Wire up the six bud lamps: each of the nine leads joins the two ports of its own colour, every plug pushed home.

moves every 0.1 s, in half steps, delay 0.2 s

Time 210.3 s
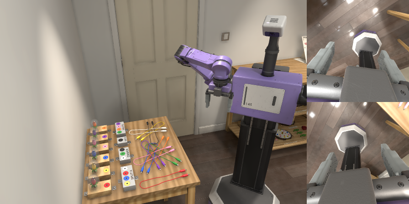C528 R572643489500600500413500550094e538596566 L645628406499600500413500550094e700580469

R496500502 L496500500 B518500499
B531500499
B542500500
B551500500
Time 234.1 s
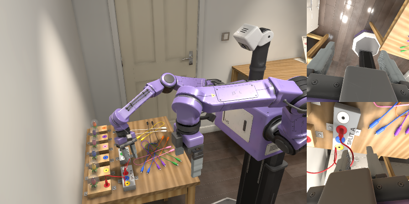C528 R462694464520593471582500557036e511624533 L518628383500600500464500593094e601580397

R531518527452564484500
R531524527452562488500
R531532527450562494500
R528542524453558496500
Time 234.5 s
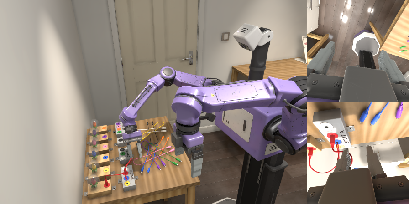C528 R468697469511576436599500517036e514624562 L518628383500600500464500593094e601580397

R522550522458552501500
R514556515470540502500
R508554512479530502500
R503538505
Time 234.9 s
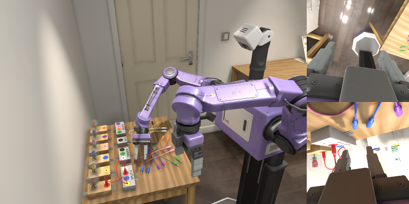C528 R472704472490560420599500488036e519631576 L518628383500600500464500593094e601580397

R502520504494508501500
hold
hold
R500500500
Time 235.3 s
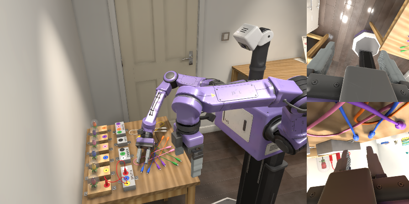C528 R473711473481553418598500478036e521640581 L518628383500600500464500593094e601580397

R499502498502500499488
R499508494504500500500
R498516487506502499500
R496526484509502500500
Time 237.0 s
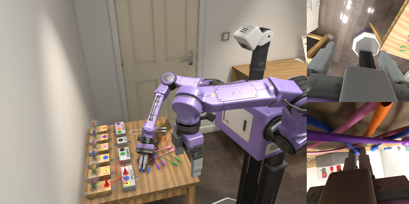C528 R472718470480559421597500476010e517639575 L518628383500600500464500593094e601580397

hold
hold
R500498500
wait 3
R499474503
R498446510498500501500
R494414523496500502500e524460535
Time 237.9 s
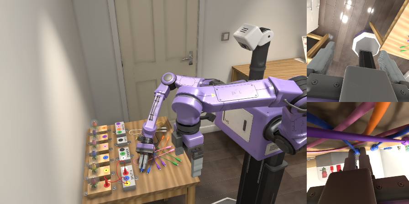C528 R472718470480559421597500476010e517639575 L518628383500600500464500593094e601580397

R491396536492500502500e537464551
R487384551488498504500
R485378559486498503500
R483376564484498504500
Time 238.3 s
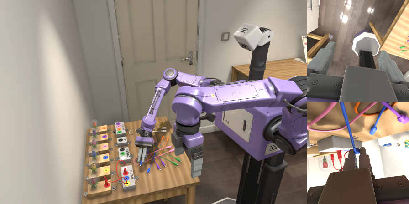C528 R471706473480557420597500476010e521633580 L518628383500600500464500593094e601580397

R481374561484500504500
R482372554484500504500
R480368546484500504500
R481366538484498504500
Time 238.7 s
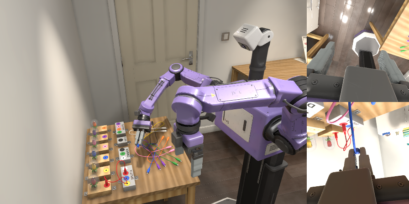C528 R468685484479549416597501476010e531630591 L518628383500600500464500593094e601580397

R479362535484498504500e527506522
R479362530484500504500
R479362530484500504500
R480362528484500504500
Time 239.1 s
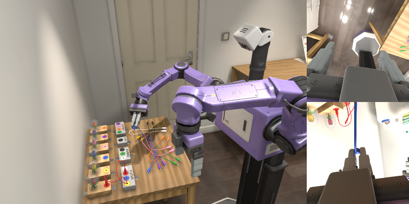C528 R465659492478539411597500476010e539631598 L518628383500600500464500593094e601580397

R481362525484500504500
R482362522484500504500
R480364523484500504500
R480362523484500504500
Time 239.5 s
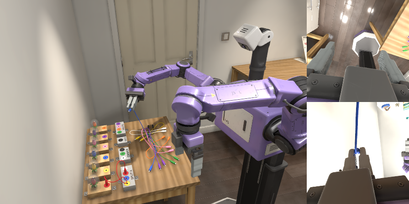C528 R461635497477530407597500476010e540628598 L518628383500600500464500593094e601580397

R479362521484500504500
R481362521484500504500
R480362519485500505500e485464474
R480362519485500505500
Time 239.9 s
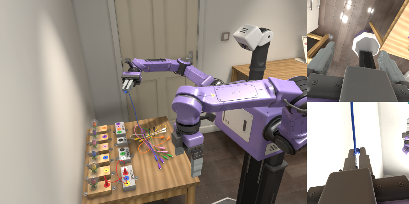C528 R458611501477521405597500476010e539621595 L518628383500600500464500593094e601580397

R480362519484500504500
R480362519484500504500
R482362518484502504500
R483370515486502503500
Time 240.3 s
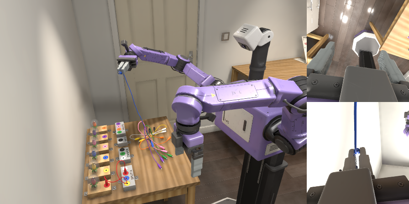C528 R455590504477513404597500477010e537616591 L518628383500600500464500593094e601580397

R485382514486502503500
R486402512488500504500
R489424510490500503500
R494454505
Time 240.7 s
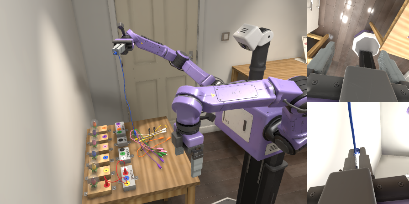C528 R451565507476504403597500476010e533606581 L518628383500600500464500593094e601580397

hold
hold
hold
hold
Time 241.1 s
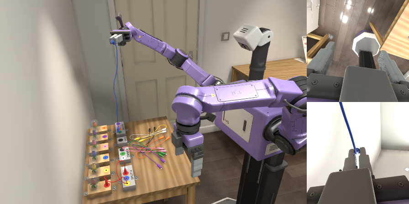C528 R450557508476500403597500476010e532603577 L518628383500600500464500593094e601580397

R500500500
hold
hold
hold
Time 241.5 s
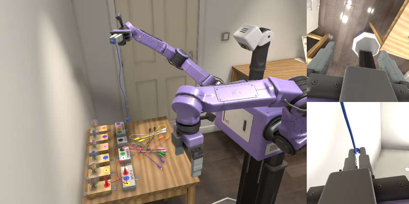C528 R450557508476500403597500476010e532603577 L518628383500600500464500593094e601580397

hold
hold
hold
hold
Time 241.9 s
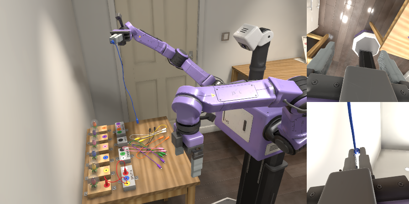C528 R450557508476500403597500476010e532603577 L518628383500600500464500593094e601580397

hold
hold
hold
hold
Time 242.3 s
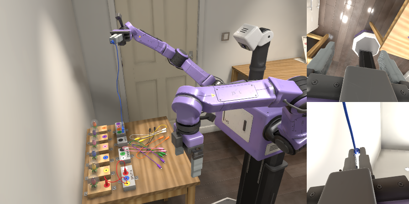C528 R450557508476500403597500476010e532603577 L518628383500600500464500593094e601580397

hold
hold
hold
hold
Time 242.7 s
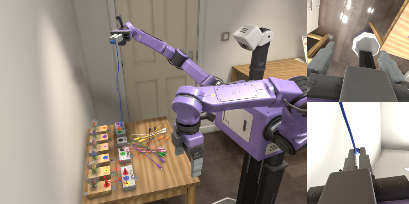C528 R450557508476500403597500476010e532603577 L518628383500600500464500593094e601580397

hold
hold
hold
hold
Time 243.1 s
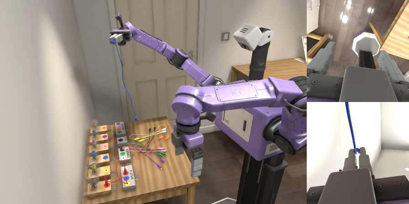C528 R450557508476500403597500476010e532603577 L518628383500600500464500593094e601580397

hold
hold
hold
hold
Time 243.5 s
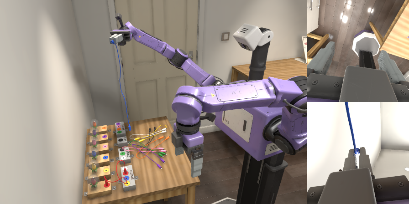C528 R450557508476500403597500476010e532603577 L518628383500600500464500593094e601580397

hold
hold
hold
hold
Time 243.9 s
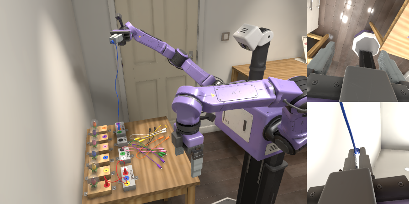C528 R450557508476500403597500476010e532603577 L518628383500600500464500593094e601580397

hold
hold
hold
hold
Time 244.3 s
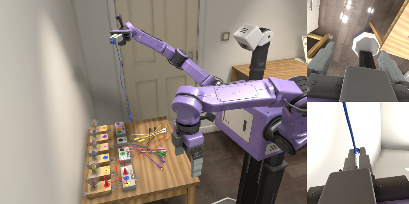C528 R450557508476500403597500476010e532603577 L518628383500600500464500593094e601580397

hold
hold
hold
hold
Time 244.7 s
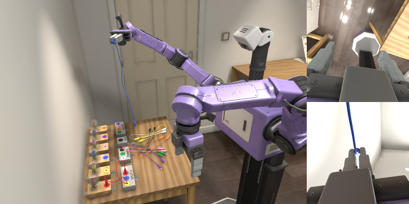C528 R450557508476500403597500476010e532603577 L518628383500600500464500593094e601580397

hold
hold
hold
hold
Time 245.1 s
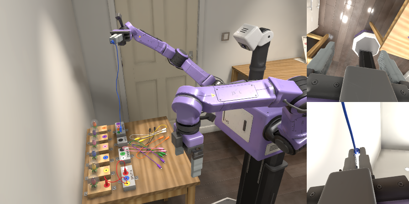C528 R450557508476500403597500476010e532603577 L518628383500600500464500593094e601580397

hold
hold
hold
hold
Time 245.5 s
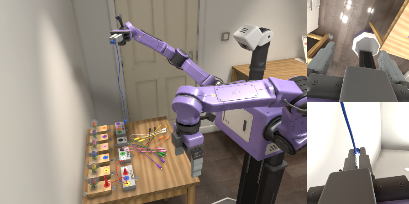C528 R450557508476500403597500476010e532603577 L518628383500600500464500593094e601580397

hold
hold
hold
hold
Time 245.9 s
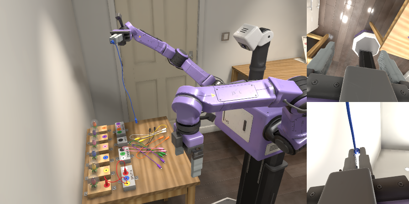C528 R450557508476500403597500476010e532603577 L518628383500600500464500593094e601580397

hold
hold
hold
hold
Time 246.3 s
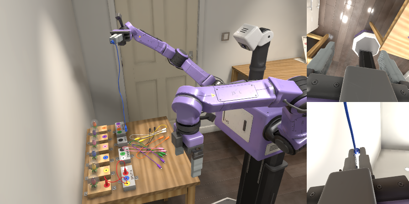C528 R450557508476500403597500476010e532603577 L518628383500600500464500593094e601580397

hold
hold
hold
hold
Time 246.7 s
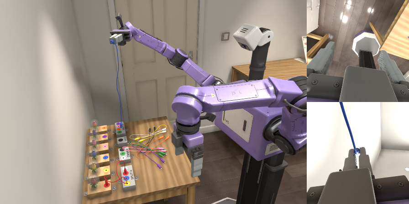C528 R450557508476500403597500476010e532603577 L518628383500600500464500593094e601580397

hold
hold
hold
hold
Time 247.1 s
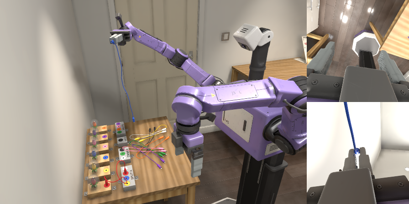C528 R450557508476500403597500476010e532603577 L518628383500600500464500593094e601580397

hold
hold
hold
hold
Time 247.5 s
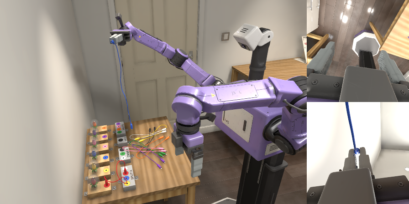C528 R450557508476500403597500476010e532603577 L518628383500600500464500593094e601580397

hold
hold
hold
hold
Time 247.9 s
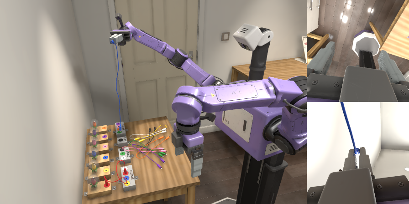C528 R450557508476500403597500476010e532603577 L518628383500600500464500593094e601580397

hold
hold
hold
hold
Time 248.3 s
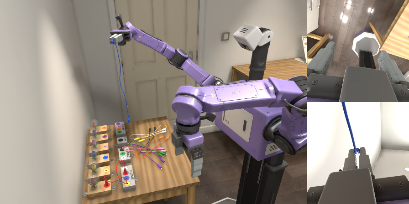C528 R450557508476500403597500476010e532603577 L518628383500600500464500593094e601580397

hold
hold
hold
hold
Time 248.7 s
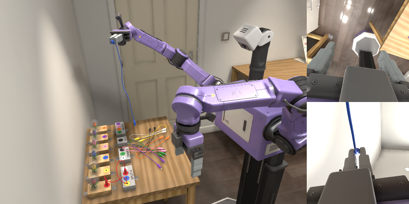C528 R450557508476500403597500476010e532603577 L518628383500600500464500593094e601580397

hold
hold
hold
hold
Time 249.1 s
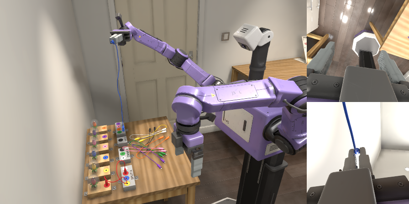C528 R450557508476500403597500476010e532603577 L518628383500600500464500593094e601580397

hold
hold
hold
hold
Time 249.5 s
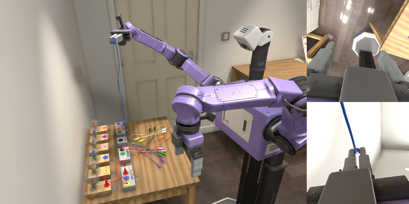C528 R450557508476500403597500476010e532603577 L518628383500600500464500593094e601580397

hold
hold
hold
hold
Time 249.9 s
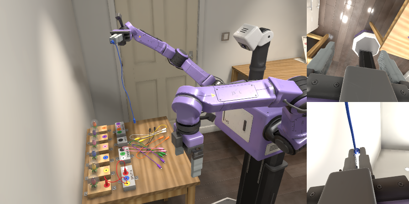C528 R450557508476500403597500476010e532603577 L518628383500600500464500593094e601580397

hold
hold
hold
hold
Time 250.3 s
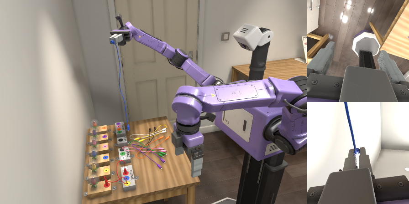C528 R450557508476500403597500476010e532603577 L518628383500600500464500593094e601580397

hold
hold
hold
hold
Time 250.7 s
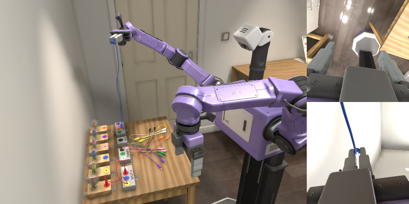C528 R450557508476500403597500476010e532603577 L518628383500600500464500593094e601580397

hold
hold
hold
hold
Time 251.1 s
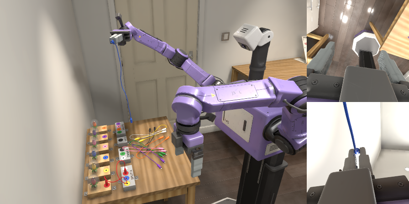C528 R450557508476500403597500476010e532603577 L518628383500600500464500593094e601580397

hold
hold
hold
hold
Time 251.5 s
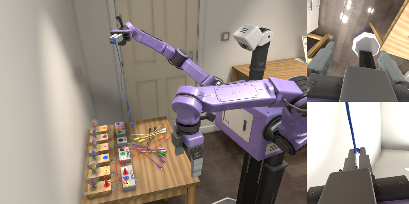C528 R450557508476500403597500476010e532603577 L518628383500600500464500593094e601580397

hold
hold
hold
hold
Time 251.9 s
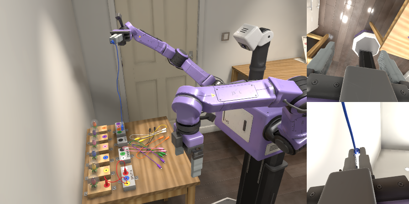C528 R450557508476500403597500476010e532603577 L518628383500600500464500593094e601580397

hold
hold
hold
hold
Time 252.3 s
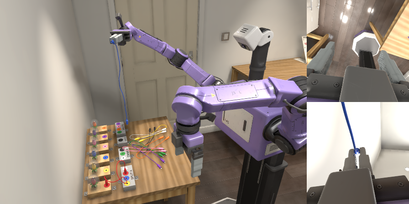C528 R450557508476500403597500476010e532603577 L518628383500600500464500593094e601580397

hold
hold
hold
hold
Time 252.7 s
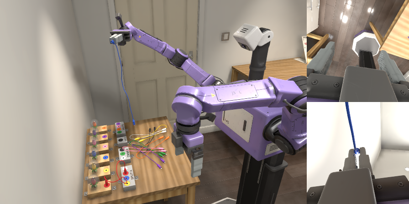C528 R450557508476500403597500476010e532603577 L518628383500600500464500593094e601580397

hold
hold
hold
hold
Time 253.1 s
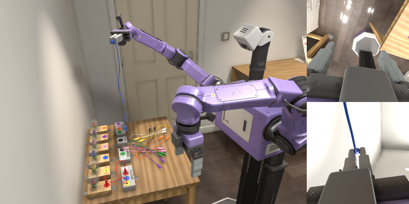C528 R450557508476500403597500476010e532603577 L518628383500600500464500593094e601580397

hold
hold
hold
hold
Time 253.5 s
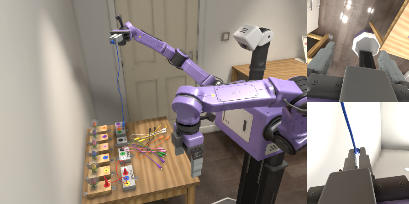C528 R450557508476500403597500476010e532603577 L518628383500600500464500593094e601580397

hold
hold
hold
hold
